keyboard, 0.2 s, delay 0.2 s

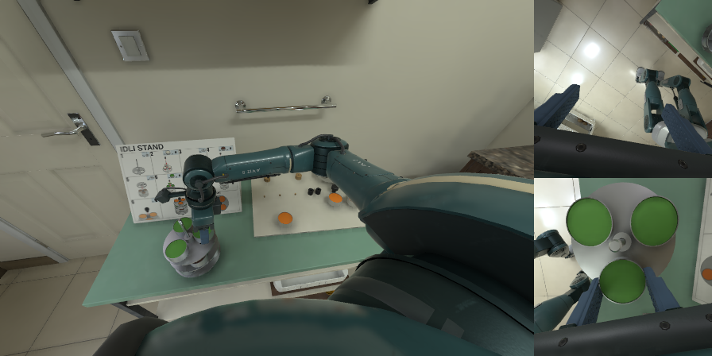R -181 449 284, -16 98 -6, -33 0 94, 54. L -471 94 -106, 0 100 0, 83 0 56, 110. Base. Head -34 41. Camera 596, 0 66 75, 100 0 0

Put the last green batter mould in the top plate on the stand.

R> a2 f4 x10
